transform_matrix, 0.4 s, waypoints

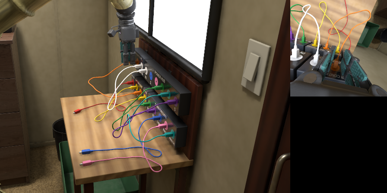R 771 -232 965, 6 -3 -100, 38 93 0, 26. Camera -18 -1250 1366, 60 69 -41, 76 -65 4
matrix: -0.923 0.379 0.064 0.771 0.378 0.925 -0.030 -0.232 -0.071 -0.004 -0.997 0.965; gripper: 0.026

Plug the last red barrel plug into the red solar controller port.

matrix: -0.982 0.173 0.075 0.732 0.172 0.985 -0.019 -0.218 -0.077 -0.005 -0.997 0.983
